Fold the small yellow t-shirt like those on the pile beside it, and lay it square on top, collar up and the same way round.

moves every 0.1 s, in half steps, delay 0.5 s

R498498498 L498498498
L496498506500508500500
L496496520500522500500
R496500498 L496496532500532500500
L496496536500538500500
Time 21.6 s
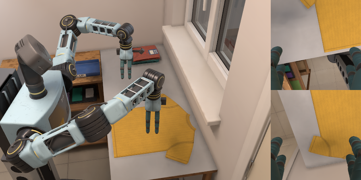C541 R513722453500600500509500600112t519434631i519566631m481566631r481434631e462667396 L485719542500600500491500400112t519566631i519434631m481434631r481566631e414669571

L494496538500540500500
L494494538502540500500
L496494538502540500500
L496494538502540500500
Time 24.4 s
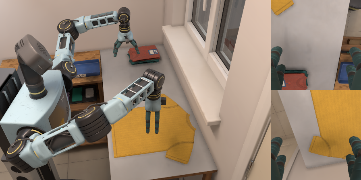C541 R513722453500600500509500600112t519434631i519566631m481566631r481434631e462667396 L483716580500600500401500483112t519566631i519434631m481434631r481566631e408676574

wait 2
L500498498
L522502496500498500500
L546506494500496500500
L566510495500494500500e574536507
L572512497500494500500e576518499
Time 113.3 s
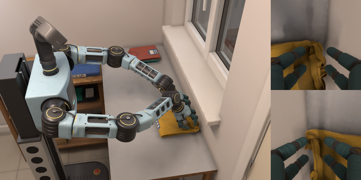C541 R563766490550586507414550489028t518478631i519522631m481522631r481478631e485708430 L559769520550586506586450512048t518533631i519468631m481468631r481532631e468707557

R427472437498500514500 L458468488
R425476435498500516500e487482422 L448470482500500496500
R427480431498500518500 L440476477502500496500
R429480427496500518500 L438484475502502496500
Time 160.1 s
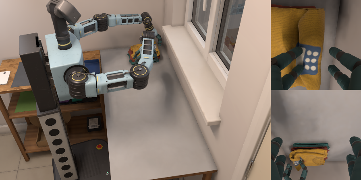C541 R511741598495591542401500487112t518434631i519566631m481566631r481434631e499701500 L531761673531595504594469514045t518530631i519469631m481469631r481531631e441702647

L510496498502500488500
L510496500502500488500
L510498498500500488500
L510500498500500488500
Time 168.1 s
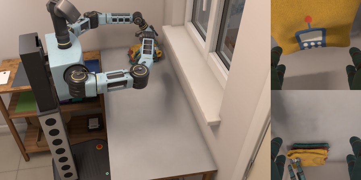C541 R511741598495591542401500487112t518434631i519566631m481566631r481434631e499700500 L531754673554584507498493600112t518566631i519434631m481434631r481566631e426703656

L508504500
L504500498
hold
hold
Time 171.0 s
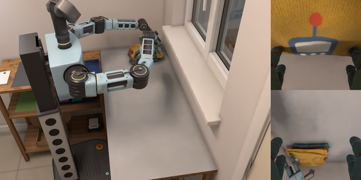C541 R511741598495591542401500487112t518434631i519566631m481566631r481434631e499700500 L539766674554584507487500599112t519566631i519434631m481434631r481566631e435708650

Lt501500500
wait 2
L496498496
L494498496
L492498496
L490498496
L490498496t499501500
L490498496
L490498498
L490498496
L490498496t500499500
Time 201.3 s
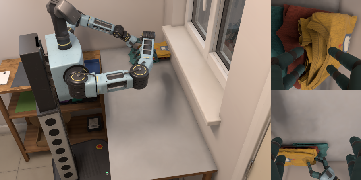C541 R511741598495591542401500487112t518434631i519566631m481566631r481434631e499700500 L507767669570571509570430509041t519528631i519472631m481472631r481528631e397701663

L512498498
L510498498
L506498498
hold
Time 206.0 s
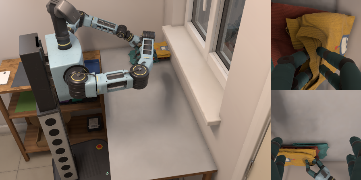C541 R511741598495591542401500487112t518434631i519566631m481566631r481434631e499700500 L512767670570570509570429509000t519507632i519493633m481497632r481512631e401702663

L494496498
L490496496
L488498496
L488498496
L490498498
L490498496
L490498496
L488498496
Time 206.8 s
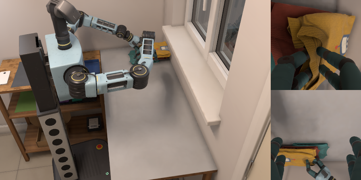C541 R511741598495591542401500487112t518434631i519566631m481566631r481434631e499700500 L510767670570570509570429509000t519507632i519493633m481497632r481512631e400702663

L488498496
L488498496
L490498496
L490498496
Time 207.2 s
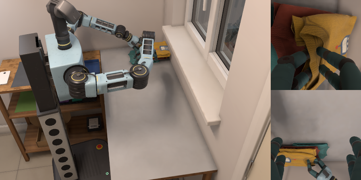C541 R511741598495591542401500487112t518434631i519566631m481566631r481434631e499700500 L509767670570570509570429509000t519507632i519493633m481497632r481512631e398701663

L490498496
L490498496
hold
hold
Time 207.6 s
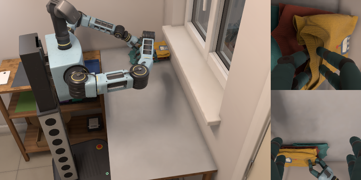C541 R511741598495591542401500487112t518434631i519566631m481566631r481434631e499700500 L507767669570570509570429509000t519507632i519493633m481497632r481512631e397701663

hold
hold
hold
hold
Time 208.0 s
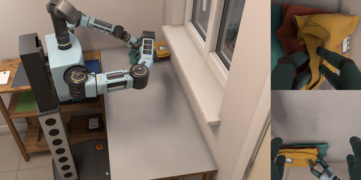C541 R511741598495591542401500487112t518434631i519566631m481566631r481434631e499700500 L506767669570570509570429509000t519507632i519493633m481497632r481512631e396701663

hold
L496498498
L492498498
L490498496
L490498496
L490496496
L490498496
L490498496
L490498496
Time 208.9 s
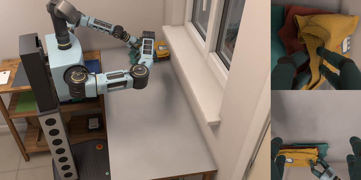C541 R511741598495591542401500487112t518434631i519566631m481566631r481434631e499700500 L505767669570570509570429509000t519507632i519493633m481497632r481512631e395701663

hold
hold
hold
hold
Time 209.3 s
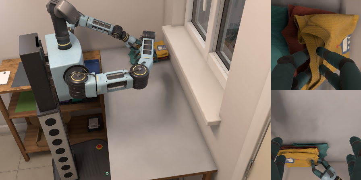C541 R511741598495591542401500487112t518434631i519566631m481566631r481434631e499700500 L504767669570570509570429509000t519507632i519493633m481497632r481512631e393701663

hold
hold
hold
hold
hold
L498498498
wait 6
Lt500474484i500539470m500535472r500464476
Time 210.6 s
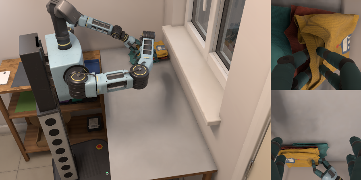C541 R511741598495591542401500487112t518434631i519566631m481566631r481434631e499700500 L503767669570570509570429509000t519507632i519493633m481497632r481512631e393701663

Lt500487491i500524483m500520485r500477487
Lt500508498i500496496m500493497r500501498
Lt500517499i500480498m500476499r500515500
Lt500522501i500476499m500474500r500519501
Lm500480501
Lt500507500i500491500m500491500r500507500
Lt500501500i500498500m500498500r500502500
Lt500499500i500500501
hold
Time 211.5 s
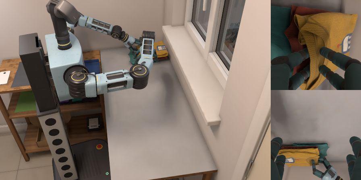C541 R511741598495591542401500487112t518434631i519566631m481566631r481434631e499700500 L503767669570570509570429509033t519525631i519476631m481476631r481524631e393701663

L498496498
hold
hold
hold
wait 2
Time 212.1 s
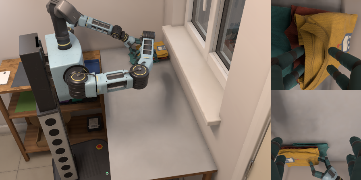C541 R511741598495591542401500487112t518434631i519566631m481566631r481434631e499700500 L503767669570570509570429509040t519528631i519472631m481472631r481528631e393701663

L500496496
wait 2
L498496498
L496498498
L488500496
L480500496
L472498494
L466496494
L460496492
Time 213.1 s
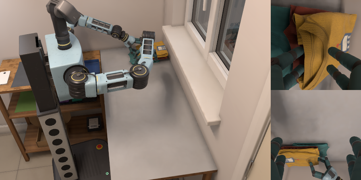C541 R511741598495591542401500487112t518434631i519566631m481566631r481434631e499700500 L503767669570570509570429509040t519528631i519472631m481472631r481528631e392701663

L456496492
L454496492
L454494492500500502500
L458492492
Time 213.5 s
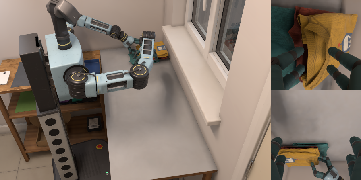C541 R511741598494591542401500487112t518434631i519566631m481566631r481434631e499700500 L500767668570570509570429509040t519528631i519472631m481472631r481528631e389700663

L466490492498500504500
L472486494498500506500
L478480496498500508500
L486478496
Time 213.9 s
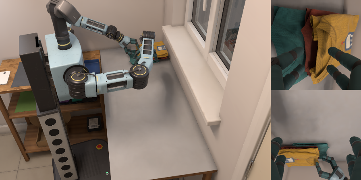C541 R511741598494591542401500487112t518434631i519566631m481566631r481434631e499700500 L492766667570571510570429509040t519528631i519472631m481472631r481528631e382699662

L490480496500500506500
L494486496
L496492496
hold
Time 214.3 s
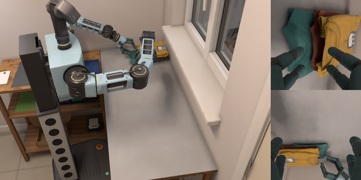C541 R511741598494591542401500487112t518434631i519566631m481566631r481434631e499700500 L487765667569572509572431510040t519528631i519472631m481472631r481528631e377698660

hold
hold
R498498496
R496498494 L500498496500502500500 B502499502
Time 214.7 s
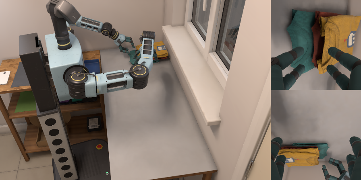C541 R511741598495591542401500487112t518434631i519566631m481566631r481434631e499700500 L485762666566574509574433510040t519528631i519472631m481472631r481528631e376697660

R494498492500502500500 L498498494 B504498504
R492500488 L500498492500504500500 B505498506
R490500486500504500500 L500498488 B506497507
R486498484500504500500 L496498488500504500500 B508496509
R484498480500506500500 L496498486500506500500 B510495511
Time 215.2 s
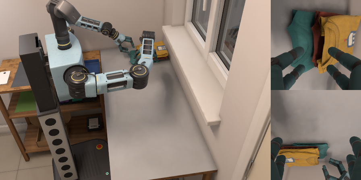C541 R511741598495591542401500486112t518434631i519566631m481566631r481434631e499700500 L485762666566574509574433510040t519528631i519472631m481472631r481528631e376697660

R484500478500506500500 L498498484500506500500 B511495512
R482500478500506500500 L498500484500506500500 B512495513
R480500476500506500500 L496498482500506500500 B513494514
R476498474500508500500 L496498482500508500500 B513494515
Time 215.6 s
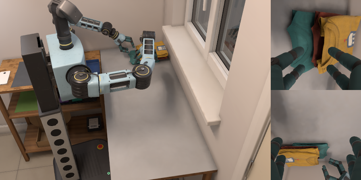C541 R511740599495591542401500486112t518434631i519566631m481566631r481434631e504701500 L485762667566574509574433510040t519528631i519472631m481472631r481528631e376697659

R476498470500508500500 L496498478500508500500 B513494515
R476498470500508500500 L496498478500508500500 B514493516
R476498472500508502500 L496498478500508500500 B515493516
R478500472500508502500 L498498478500508500500 B515493516
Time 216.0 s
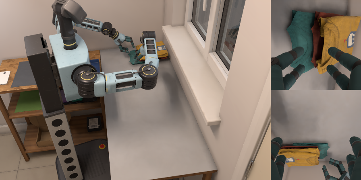C541 R512741599495591542401501486112t518434631i519566631m481566631r481434631e512701500 L485762667566575509574433511040t519528631i519472631m481472631r481528631e376697657

R476500472500508502500 L498498480500510500500 B515493516
R476500472500508500500 L496498480502510500500 B514493516
R476498472500508500500 L496498478500508500500 B513494515
R478498472500506500500 L496498478500508500500 B513494514
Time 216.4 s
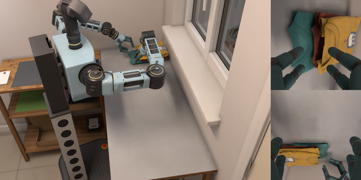C541 R511740599495591542401501486112t518434631i519566631m481566631r481434631e521701500 L485762667566575509574433511040t519528631i519472631m481472631r481528631e376697655

R480498474500506500500 L496500482 B512495513
R482500476500506500500 L498500484500506500500 B511495512
R482500480500506500500 L496500484500506500500 B510495511
R484498480 L496498486500506500500 B509496510
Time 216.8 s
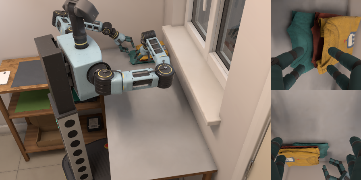C541 R512741599495590542401500486112t518434631i519566631m481566631r481434631e530701501 L485762667566575509574433510040t519528631i519472631m481472631r481528631e377697652

R488498482500504500500 L498498486e498504498 B507497508
R490498486 L498498490500504500500e500506498 B505497506
R490500490498502500500 L498498492e500504498 B504498505
R494498492 Le502502500
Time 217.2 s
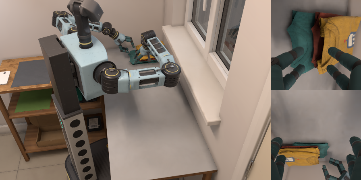C541 R511741599495590542401501486112t518434631i519566631m481566631r481434631e538701503 L485762667566575509574433511040t519528631i519472631m481472631r481528631e377697651

R496500496500502500500
hold
L498498496
R500498496
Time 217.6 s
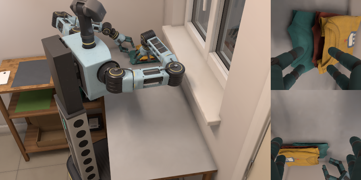C541 R511741598495591542401501486112t518434631i519566631m481566631r481434631e541701504 L485762667566575509574433510040t519528631i519472631m481472631r481528631e377697649

hold
hold
R500500498t500501500i500498500m500498500r500501500 Lt500501500i500498500m500498500r500501500
R500504502t500513500i500488500m500488500r500512500 L500494498496496502500t500513500i500487500m500486500r500513500
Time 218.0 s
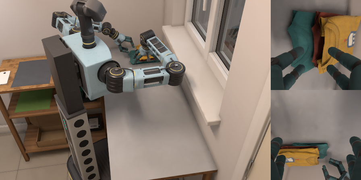C541 R511741598495591542401501487112t518434631i519566631m481566631r481434631e541701505 L485762667566575509574433510040t519528631i519472631m481472631r481528631e377697649

R502508506i500488500m500488500 L502488500492490502500t500525500i500475500m500475500r500525500
R504512510t500512500i500488500m500489500r500511500 L504484502486484504500t500534500i500465500m500466500r500535500
R506514514502500500500t500512500i500489500m500489500r500510500 L504482504484482506500t500524500m500473500
R506516516t500512500i500489500m500489500r500511500 L504482504482480506500t500513499r500517499
R506516516t500512500i500489500m500489500r500511500 L506480504482480506500t500505499m500493499
R506518518502500500500t500512500i500489500m500489500r500510500 L508478504480478506500t500502500
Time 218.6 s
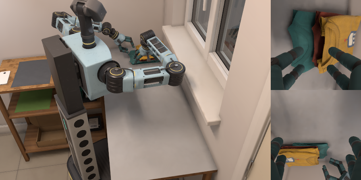C541 R511741599495591542401501487102t518442631i519560631m481560631r481440632e541701505 L485761666566575508574434512053t519535631i519466632m481465631r481534631e377697649

R506520520t500512500i500489500m500489500r500511500 L508478504478476508500
R508522520502500500500t500505500i500489500m500489500r500511500 L508480506476474508500
R508522522t500504500i500495500m500490500r500510500 L510480508476472508500
R508522524504500500500i500495500m500495500r500505500 L512480508474472508500
